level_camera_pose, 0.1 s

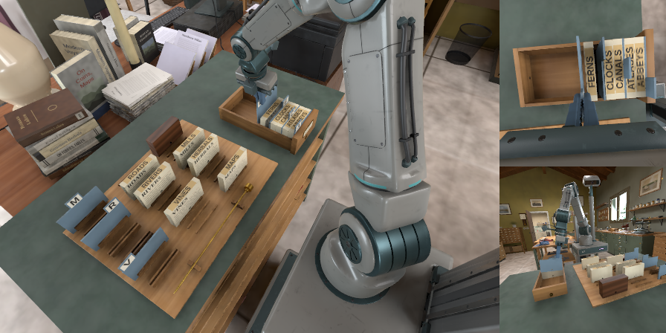R 25 553 660, 14 97 22, 84 0 -55, 3. Base. Camera 697, -1 81 59, 100 2 0
R506638415514597522584500445003 B500500500

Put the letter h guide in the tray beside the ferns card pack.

R507642416512598518584500445000
